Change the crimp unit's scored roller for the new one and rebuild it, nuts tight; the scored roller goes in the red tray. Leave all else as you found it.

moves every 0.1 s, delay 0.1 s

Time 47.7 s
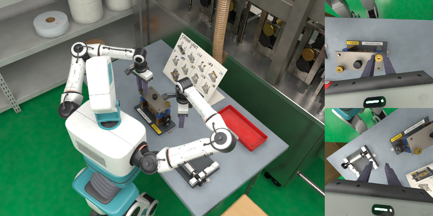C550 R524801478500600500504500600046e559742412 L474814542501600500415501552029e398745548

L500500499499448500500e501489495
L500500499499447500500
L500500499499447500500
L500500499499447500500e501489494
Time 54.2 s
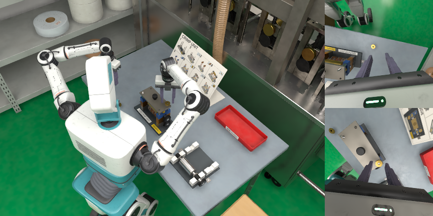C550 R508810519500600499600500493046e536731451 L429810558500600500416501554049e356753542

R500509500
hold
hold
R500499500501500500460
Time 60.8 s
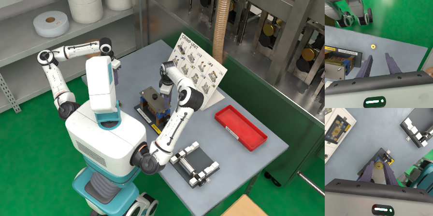C550 R508814519500600500449500414037e527724450 L429810558500600500416500554049e356753542

R500500500500543500500
R500500500500521500500
hold
hold
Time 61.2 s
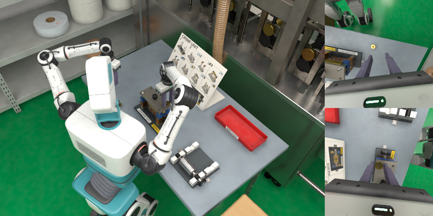C550 R508814519500600500419500441037e524721450 L429810558500600500416500554049e356753542

R500500500500499500463
hold
hold
hold
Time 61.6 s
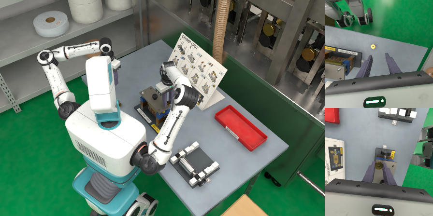C550 R508814519500600500420500440028e524721450 L429810558500600500416500554049e356753542

hold
hold
R500500500500488500500
R500500500500465500500
R500500500500450500500
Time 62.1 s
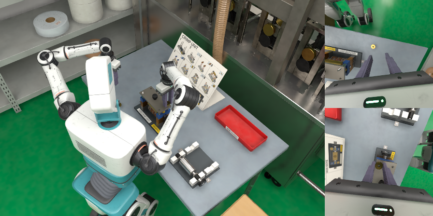C550 R508814519500600500436500423028e526723450 L429811558500600500416501554049e356753542

R500500500500445500500
R500500500500444500500
R500500500500444500500
R500500500500445500500
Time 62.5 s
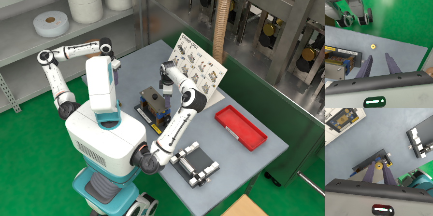C550 R508814519500600500514500401028e533729451 L429810558500600500416501554049e356753542

R500500500500445500500
R500500500500444501500e511512502
R500500500500444501500
R500500500500444500500
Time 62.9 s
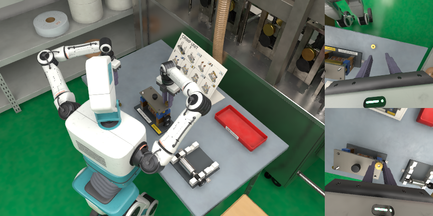C550 R508813519500600500583500444028e538734451 L429810558501600500416501554049e356753542

R500500500500444500500
R500500500500445500500
R500500500500445500500e506511502
R500500500499444500500
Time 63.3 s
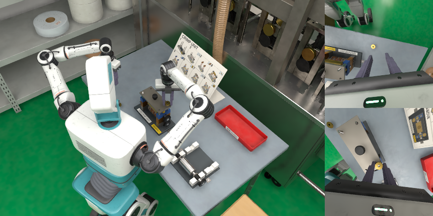C550 R508813519500600500597500523028e542740452 L429811558500600500416501554049e356753542

R500501500499444500500
R500501500500444500500
R500501500500444501500e505510501
R500501500500444501500
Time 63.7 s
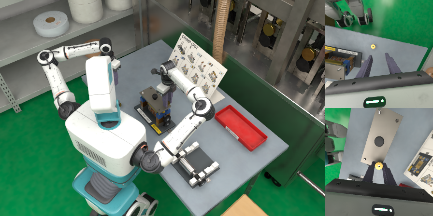C550 R508813519500600500548500588028e544745453 L429811558500600500416501554049e356753542

R500501500500444500500
R500501500499444500500
R500501500499445500500
R500501500500445500500e502507502
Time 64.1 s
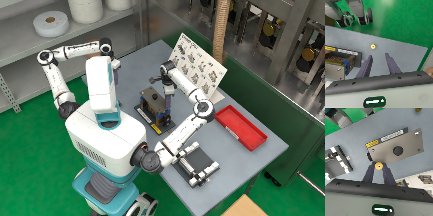C550 R508813519500600500467500594028e546750454 L429810558500600500416501554049e356753542

R500501500499444500500
R500501500499444500500
R500501500500444500500 L500500500
R500501500500444500500e501507503
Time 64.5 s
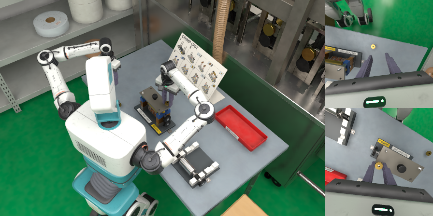C550 R508813519500600500408500539028e547754455 L429810558500600500416500554049e356753542

R500501500500444500500
R500501500500456500500
R500501500500479500500
hold
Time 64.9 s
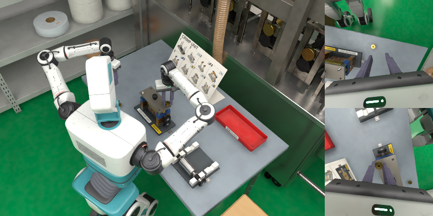C550 R508813519500600500402500480028e548756456 L429810558500600500416500554049e356753542

hold
R500501500500500500510
R500501500500500500509
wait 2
R500501500500504500500
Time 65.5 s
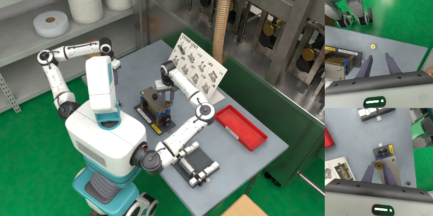C550 R508814519500600500402500480037e548756456 L429810558500600500416501554049e356753542

R500500500500523500500
R500499500500544500500e498492499
R500499501500554500500
R500500500500555500500
